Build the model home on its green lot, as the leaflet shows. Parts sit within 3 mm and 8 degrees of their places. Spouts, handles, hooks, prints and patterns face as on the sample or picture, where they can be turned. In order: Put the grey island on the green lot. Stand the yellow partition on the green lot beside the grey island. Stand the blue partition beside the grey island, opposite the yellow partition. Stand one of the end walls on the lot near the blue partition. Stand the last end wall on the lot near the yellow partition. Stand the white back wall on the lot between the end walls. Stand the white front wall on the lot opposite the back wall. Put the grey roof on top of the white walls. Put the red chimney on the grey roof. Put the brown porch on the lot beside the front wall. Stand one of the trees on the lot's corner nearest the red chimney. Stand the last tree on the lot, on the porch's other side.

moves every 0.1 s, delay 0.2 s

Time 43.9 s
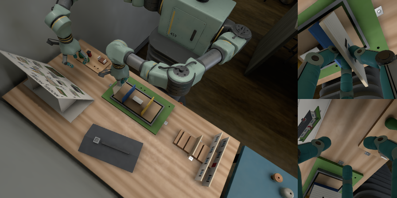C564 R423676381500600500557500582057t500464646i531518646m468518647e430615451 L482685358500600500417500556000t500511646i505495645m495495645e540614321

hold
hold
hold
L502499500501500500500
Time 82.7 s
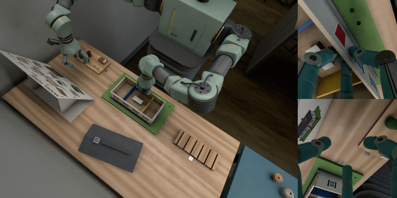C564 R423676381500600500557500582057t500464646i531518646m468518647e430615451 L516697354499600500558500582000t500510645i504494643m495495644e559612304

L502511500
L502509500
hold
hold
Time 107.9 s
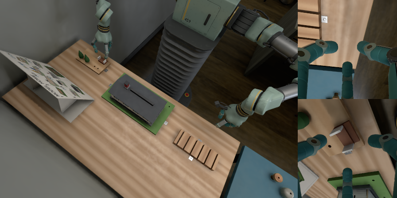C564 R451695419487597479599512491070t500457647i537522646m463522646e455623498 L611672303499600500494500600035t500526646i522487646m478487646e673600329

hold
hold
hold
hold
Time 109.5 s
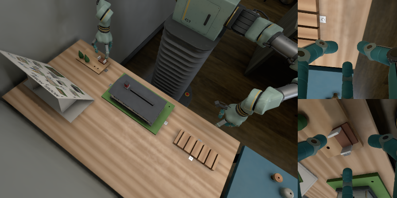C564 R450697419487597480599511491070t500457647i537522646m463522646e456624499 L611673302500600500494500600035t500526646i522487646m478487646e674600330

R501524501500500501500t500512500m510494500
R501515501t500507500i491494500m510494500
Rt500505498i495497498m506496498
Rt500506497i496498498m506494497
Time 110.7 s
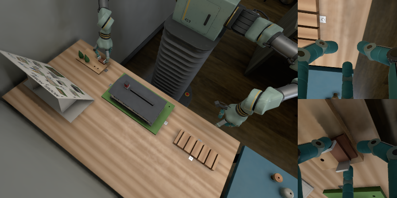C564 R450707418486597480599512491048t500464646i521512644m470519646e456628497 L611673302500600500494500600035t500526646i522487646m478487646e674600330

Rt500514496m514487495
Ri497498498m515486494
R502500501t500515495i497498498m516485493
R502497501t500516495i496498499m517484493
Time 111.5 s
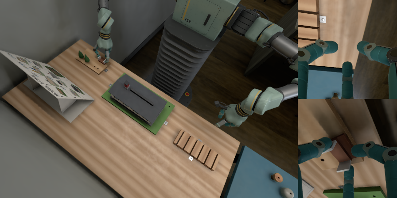C564 R450707418486597480599512491041t500465646i513508640m472520645e456628497 L611673302500600500494500600035t500526646i522487646m478487646e674600330

R524479487t500520493i497498498m518478490
R536486479t500521492i497498498m518476489
R547492472i497498498m519475488
R556496466t500522492i497498499m519474488e492515451
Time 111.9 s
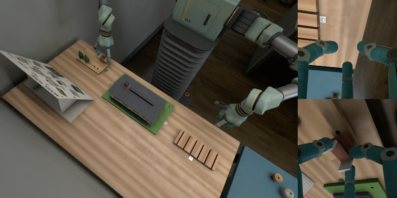C564 R453701417486597480599512491037t500466646i510506638m474521645e455626497 L611673303500600500494500600035t500526646i522487646m478487646e674600330

R561497463t500523491i497499499m520473487e493517442
R564498462t500524491i497499499m521472486e495516434
R565498462t500525490i497499498
R565498462500500499500t500526489i497498498m522471484
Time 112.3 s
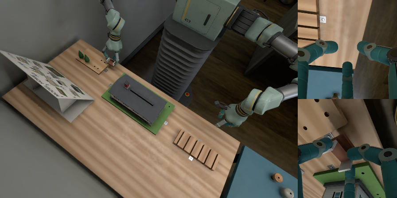C564 R468700407486597480599512491035t500466646i507504637m473521645e453630485 L611673302500600500494500600035t500526646i522487646m478487646e674600330

R565498462t500527489m523470484
R564498462t500528488i498498499m524470483
R565499462t500527488m524469483
R564499463t500526490m523469484e525510419
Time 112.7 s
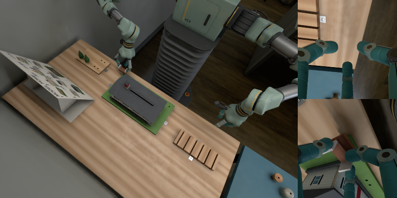C564 R487700396487597480599512491032t500466645i504502635m473521645e453635463 L611673302500600500494500600035t500526646i522487646m478487646e674600330

R563499464t501525490i501501501m521469485e529500419
R558498467t501524490i502501501m520469485e529490425
R550498471t501523491i502502502m519469486e528488436
R536500477t501523491i502501501e523489453
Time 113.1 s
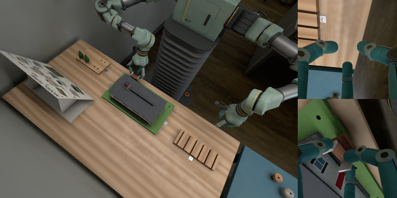C564 R507700384487597480599511491031t500467645i502501634m474522645e460639439 L611673302500600500494500600035t500526646i522487646m478487646e674600330

R522502481t501523491e517493469
R508505484e510493482
R498508485t501525490i499500499
R493508488t501526489i499499499m520468485
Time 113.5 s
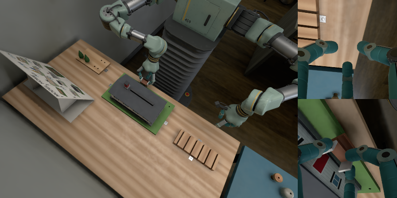C564 R520700375487597480599512491033t500467645i505503636m473521645e467636422 L611673302500600501494499600035t500526646i522487646m478487646e674600330

R493506491
R496504495
R498501498t501525490i499500500
hold
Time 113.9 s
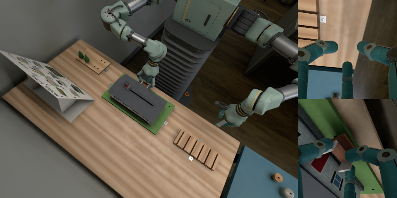C564 R520702371487597480599511491032t500467645i504502635m473521645e469635420 L611673302500600500494500600035t500526646i522487646m478487646e674600330

Rt501525490m519467485
hold
Rt501524490i501500500m518467485
hold
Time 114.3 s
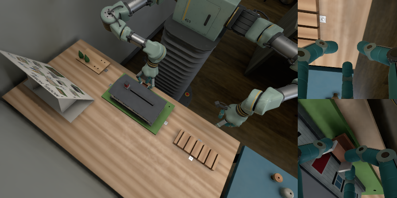C564 R519703370487597480599511491032t500467645i503502635m473521645e469635420 L611673302500600500494500600035t500526646i522487646m478487646e674600330

Rt501524491m518468486
R499499502
Rt501527489i498499499m521467484
hold
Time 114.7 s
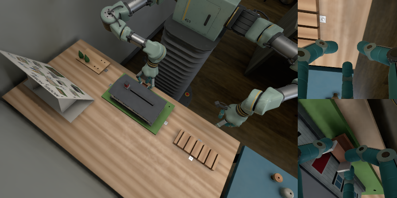C564 R519703370487597480599511491033t500466645i504502635m472520646e469635420 L611673302500600500494500600035t500526646i522487646m478487646e674600330

hold
Rt501526490m521467484
Rt501525490i501501501m520468484
hold
Rt501524490i502501501m519468485
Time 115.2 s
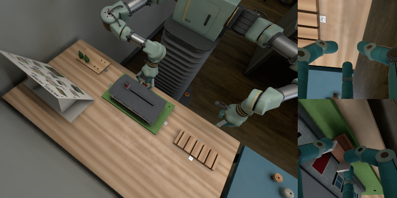C564 R519703370487597480599511491032t500466645i502501634m471520646e469635420 L611673302500600500494500600035t500526646i522487646m478487646e674600330

R498499500
R495501498
R493502497499500501500t501527489i499499499m523469484
R495504498t501529487i497498498m525469482
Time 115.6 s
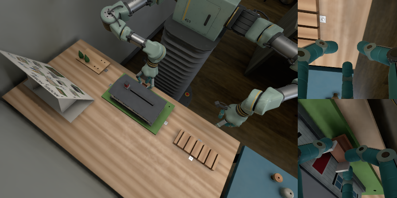C564 R519703370487597480599511491034t500466645i504502635m469518646e469635420 L611673302500600500494500600035t500526646i522487646m478487646e674600330

R497504499t501529487m526468482
R499504501t501527489
R500504501t501526489m525468482
R500505502t501526490i501501501m525469483
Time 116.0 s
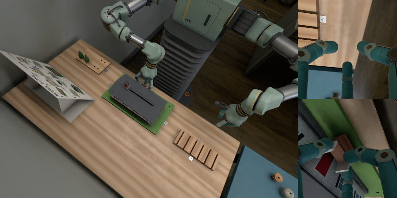C564 R517704369486597479599512491032t500467645i502501634m469519646e468636421 L611673302500600500494500600035t500526646i522487646m478487646e674600330

R500507502
R500508502
R500511502
R499513501t501525490i501501501m524470484
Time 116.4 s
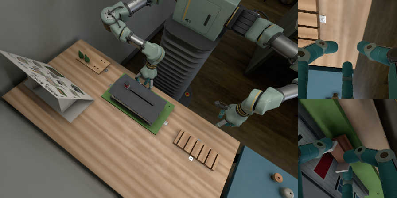C564 R517705369486597479599512491032t500466645i502501634m469518646e468637421 L611673302500600500494500600035t500526646i522487646m478487646e674600330

R499513501m533481483
Rt500527489i500500499m534480483
hold
Rt500525490m527473484
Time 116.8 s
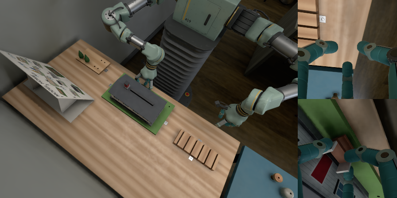C564 R517708369486597478599512491032t500467645i503502635m473522645e469638421 L611673302500600500494500600035t500526646i522487646m478487646e674600330

hold
R502505503t500523491i501500501m526470484
hold
R502504503t500512496i500500501m516486494
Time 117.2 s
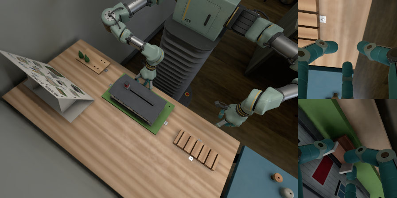C564 R517708369486597478599513490030t500469644i502501634m474524644e469639421 L611673302500600500494500600035t500526646i522487646m478487646e674600330

R501503503t500501500i500500499m501500500
R501502503t500499500i501501499m499501500
R501500502t500498500i502502500m498501500
R501496502t500497500i504502501m497501500
R501495502t500492500i514508506m492502500
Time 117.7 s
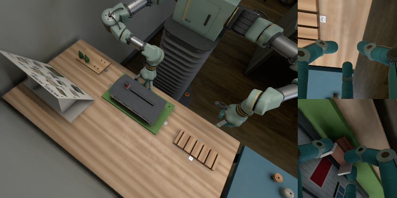C564 R517709369486597479599512491034t500466645i503502634m473525645e469639421 L611673302500600501494499600035t500526646i522487646m478487646e674600330

R502495504t500487501i526515510m488501501
R503494505t500490501i527516510m491498501
R504492507t500497501i521512507m496497501
R504487508i513507503m499497501
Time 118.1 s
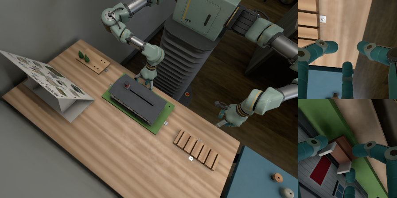C564 R517708369486597479599512491058t500456645i520511641m464526645e469639421 L611673302500600500494500600035t500526646i522487646m478487646e675600330

R505483509t500502501i507504502m500498501
R506479510
R504479510
R500483510i501501500
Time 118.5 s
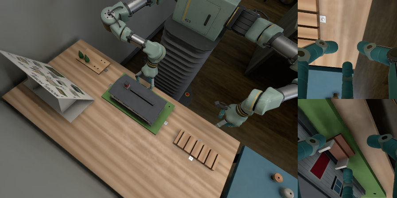C564 R519704371486597479599512491072t500455646i537521646m462523647e468637421 L611673302500600500494500600035t500526646i522487646m478487646e675600330

R490485511501499500500t500508500i492496500m507495500
R479484516502497500500t500512500i489494500m510493500
R466481522502496499500t500512500m510494500
R453479529503494499500t500509498i489494497m511494497
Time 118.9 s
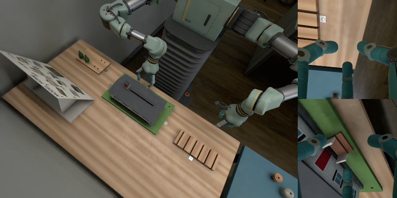C564 R518699374486597480599512492066t500459647i535520647m464521647e467634421 L611673302500600500494500600035t500526646i522487646m478487646e674600330

R444481535503494499500t500503500i498498500m503499500e468478564
R438486538504493500500t500508498i491494497m509495497e470478570
R436491539504492500500t500499501i502501501m499501501e475480573
R435495539504492500500e481484573
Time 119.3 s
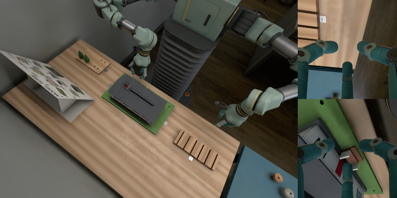C564 R505693382488598482599512498044t500470646i525515646m474515646e459628435 L611673302500600500494500600035t500526646i522487646m478487646e674600330

R434497537504491499500t500496501e487486570
R433498536504491499500m498501501
R432498535504490499500
R431498534504490499500
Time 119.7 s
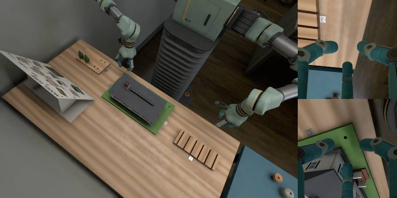C564 R485692394490598485599511507045t500469647i526515646m474516646e452622457 L611673302500600500494500600035t500526646i522487646m478487646e674600330

R431498533505489499500
R430499531505489499500
R430499528505488499500
R428498525505487499500
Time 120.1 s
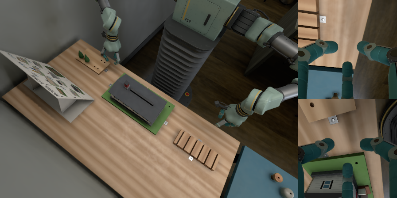C564 R464692404493599489598509518046t500469647i526515646m473516647e451619476 L611673302500600500494500600035t500526646i522487646m478487646e674600330

R429498520506485498500
R429498515506484498500
R436499509506484497500
R446501503505485498500e496495472
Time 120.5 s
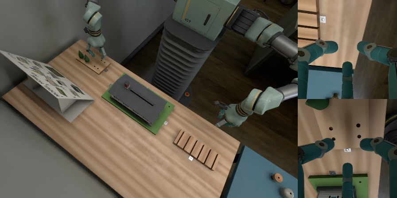C564 R442692411496600494595506532046t500469647i526515646m473516647e452617483 L611673302500600500494500600035t500526646i522487646m478487646e674600330

R460502500504488498500e498497473
R475502498503492499500
R486501498
hold
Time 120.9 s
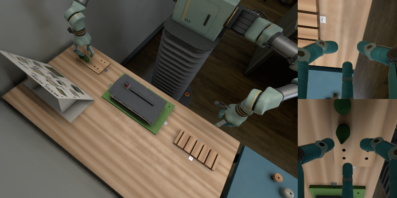C564 R425693412500600499589501546046t500469647i526515646m473516647e451616477 L610673302500600500494500600035t500526646i522487646m478487646e674600330

hold
hold
hold
hold
hold
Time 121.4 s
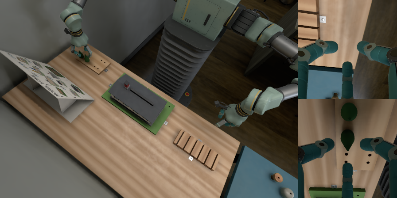C564 R423693412500600500588500548046t500469647i526515646m473516647e451616474 L611673302500600500494500600035t500526646i522487646m478487646e674600330

hold
R502499500
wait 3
R501498501
hold
hold
R501502502
R501506502500499500500
R501515502
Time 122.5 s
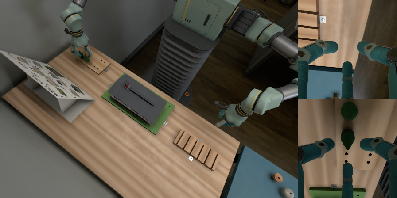C564 R423693411500600500588500548046t500469647i526515646m473516647e451616474 L611673302500600500494500600035t500526646i522487646m478487646e674600330

R500523501
R500529501
R501531501t500504500i497498500m504498500
R501526501t500505500i496498500m504497500
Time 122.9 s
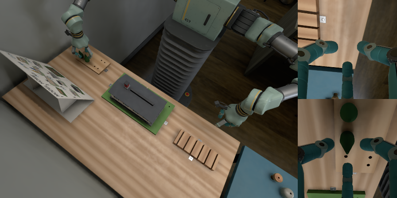C564 R423697412500600500588500548046t500469647i526515646m473516647e451618474 L611673302500600500494500600035t500526646i522487646m478487646e674600330

R501519501t500505500i496498500m504497500
R501511501t500505500i496498500m504497500
Rt500505500i496498500m505497500
R501502501t500505500i496498500
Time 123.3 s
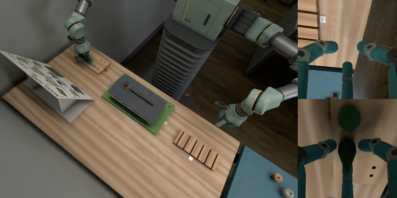C564 R423706412500600500588500548038t500473647i523514646m477513647e451622472 L611673302500600500494500600035t500526646i522487646m478487646e674600330

Rt500505500i496498500m505497500
R500500500t500505500i496498500m505497500
R500500500t500501500i500499500m501500500
Rt500512494i485491492m516491491
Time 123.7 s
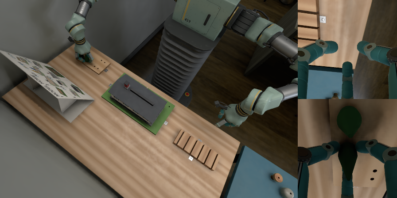C564 R423708412500600500588500548028t500479647i519512646m481511647e451623472 L611673302500600500494500600035t500526646i522487646m478487646e674600330

R501499501t500524486i471483479m530483478
R501495501t500532479i462478468m538478467
R502491501
R503485501t500530481i463479470m536478469
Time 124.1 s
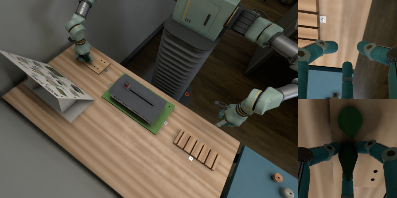C564 R423708412500600500588500548024t500481646i518511646m483510646e451623471 L611673302500600500494500600035t500526646i522487646m478487646e674600330

R507482500t500529481
R516484499500499500500
R527488497500497500500
R542493494500495500500
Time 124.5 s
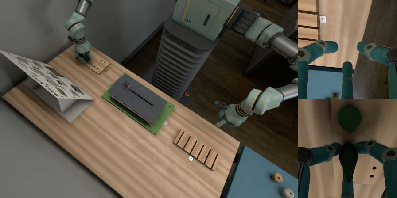C564 R423705412500600500588500548022t500482645i518511645m484510646e451622472 L610673302500600500494500600035t500526646i522487646m478487646e674600330

R555496491500494500500
R565498486500493500500
R570498482500493500500
R572499477500492500500
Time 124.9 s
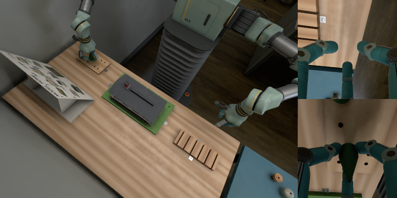C564 R433702410500600500586500552022t500482645i518511645m484510646e451620475 L611673302500600500494500600035t500526646i522487646m478487646e674600330

R572499474500492500500e500503469
R570499471500492500500e501503461
R568499468500493499500e503504453
R565499466500493499500e505504449
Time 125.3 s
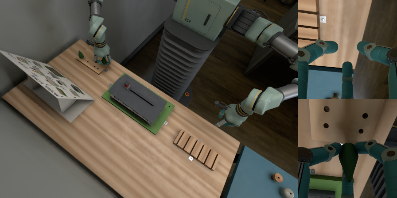C564 R455702404499600500581500558022t500482645i518511645m484510646e451621471 L611673302500600500494500600035t500526646i522487646m478487646e674600330

R561499465500493499500
R552500468500494500500
R541502473500495500500
R527503481
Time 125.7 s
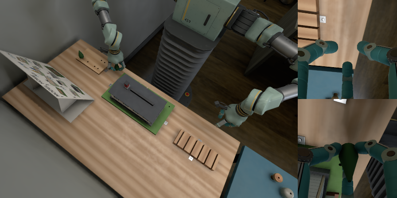C564 R475702393500600500577500564022t500482645i518511645m484510646e452622457 L611673302500600500494500600035t500526646i522487646m478487646e674600330

R516503489499498499500
hold
R503500499
hold
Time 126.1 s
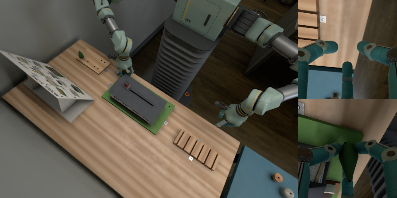C564 R485703386499600501574500568022t500482645i518511645m484510646e454624446 L611673302500600500494500600035t500526646i522487646m478487646e674600330

hold
hold
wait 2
R499499502500500501500
hold
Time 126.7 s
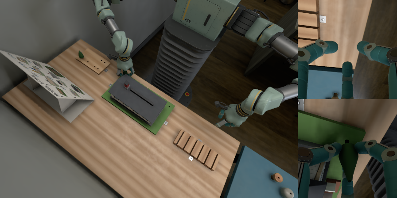C564 R486704385500600500573500568022t500482645i518511645m484510646e455624445 L611673302500600500494500600035t500526646i522487646m478487646e675600330

hold
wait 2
R500500500501500499500
R499502499
R499504499502500498500
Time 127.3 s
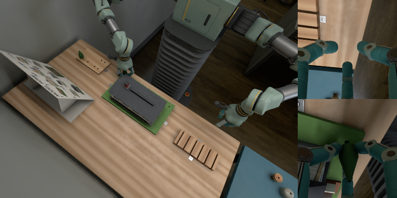C564 R486704386499600500573500568022t500482645i518511645m484510646e455624445 L611673302500600500494500600035t500526646i522487646m478487646e674600330

R499504499501500499500t500528482i463478469m536479469
R500504500
R500505501
R500507501
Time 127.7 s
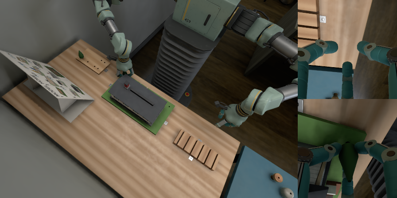C564 R486705385501600502573498568022t500482645i518511645m484510646e455625445 L611673302500600500494500600035t500526646i522487646m478487646e674600330

R500508501
R500510501
R500511502
R500513502
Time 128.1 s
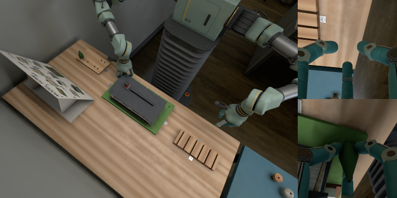C564 R486707385501600502573498568022t500482645i518511645m484510645e455626444 L611673302500600500494500600035t500526646i522487646m478487646e674600330

R500512502
R500511502
Rt500529482i464478471
hold
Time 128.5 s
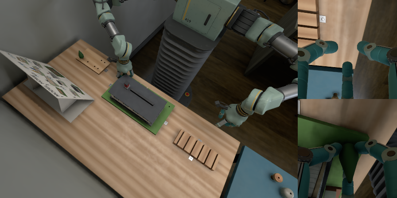C564 R486708385501600501574499568022t500483645i518511645m484510645e455627444 L611673302500600500494500600035t500526646i522487646m478487646e674600330

hold
R500507502t500515492i479488488m520488488
R500504502t500499500i499500500m500499500
R500502502t500498500i501500500m499500500
R500501502t500497500i501501500m498501500
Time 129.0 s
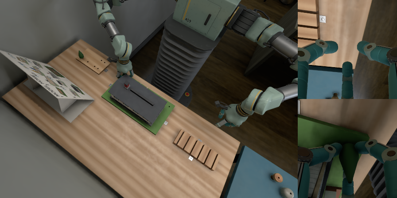C564 R486709385501600501574499568022t500483645i518511645m484511645e455627444 L611673302500600500494500600035t500526646i522487646m478487646e674600330

R500497502t500497500i502501500m498502500
Rt500492500i506503500m493504500
R500494502t500491501i508504500m491505500
R501494502i505502501m493503501
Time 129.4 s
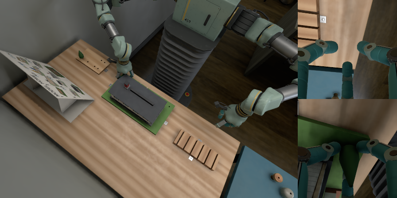C564 R485709385501600502573498568029t500479645i521513646m481512646e455628444 L611673302500600501494499600035t500526646i522487646m478487646e674600330

R500492501t500496501
R500488501t500498501
R500477501
R500467501
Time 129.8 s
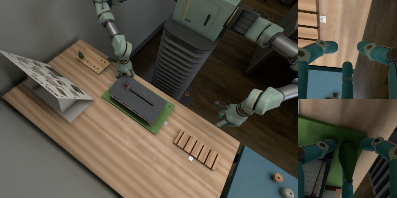C564 R486708385501600502573498568045t500471646i527516646m473516646e455627444 L611673302500600500494500600035t500526646i522487646m478487646e675600330

R500459501
R498457503500498500500
R491463506500493500500
R481472510500486500500
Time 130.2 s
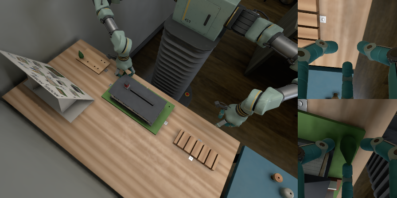C564 R485700385501600502573498568046t500469647i527515647m473516647e454622445 L611673302500600500494500600035t500526646i522487646m478487646e674600330

R467484517500476499500
R453492523500467499500
R442497528499458499500
R435498531499453500500
